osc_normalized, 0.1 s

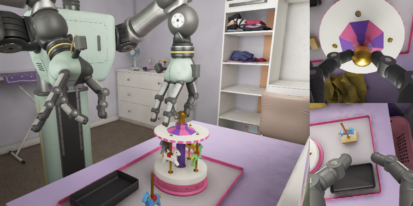R 541 -208 245, 64 4 -77, 6 -100 -1, 26, tips 0 -23 145, 23 101 131, 0 21 147, -23 101 131. L 582 35 208, 1 0 -100, 6 100 0, 22, tips 0 22 144, 23 -78 145, 0 -17 146, -23 -79 144. Camera 951 -429 373, -69 68 -23, 70 71 0

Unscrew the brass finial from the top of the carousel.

[0.000, 0.000, 0.000, 0.000, 0.000, 0.000, 0.59, 0.000, 0.000, 0.000, 0.000, 0.000, 0.000, 0.000, 0.000, 0.000, 0.000, 0.000, 0.000, 0.005, 0.003, -0.004, -0.007, 0.000, 0.331, 0.90, 0.000, 0.000, 0.000, 0.000, 0.000, 0.000, 0.000, 0.000, 0.000, 0.000, 0.000, 0.000]
